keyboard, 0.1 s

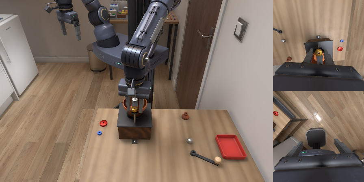R -341 372 971, 0 100 0, -79 0 61, 110. L -5 502 548, 0 100 0, -98 0 19, 37. Base. Camera 1500, 0 61 80, 100 0 0

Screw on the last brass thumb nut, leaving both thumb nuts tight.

L> r10 q2
